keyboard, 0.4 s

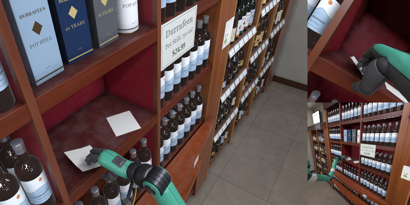R -212 812 645, -53 77 37, -62 -64 44, 48, tips 21 25 153, 29 97 153, 6 89 154. Camera 2168, -1 62 79, 100 1 0

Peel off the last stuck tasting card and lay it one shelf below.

> a9 f23 w2 k6 j4 z53 thumb 0 -16 0 index 0 16 -1 middle 0 23 -1
